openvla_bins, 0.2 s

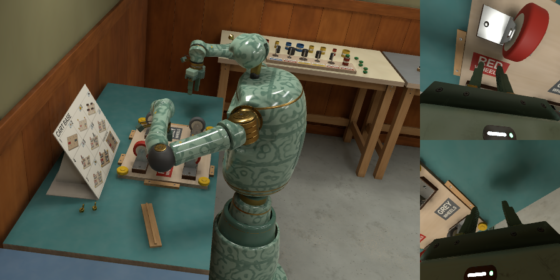R -82 -243 2210, -12 86 50, 49 -39 78, 52. L -202 62 1810, -11 85 51, -4 -51 86, 28. Base. Camera 1073, 12 -86 -50

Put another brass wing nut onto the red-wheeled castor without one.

128 128 128 128 128 128 120 113 151 93 134 79 98 65 128 128 128
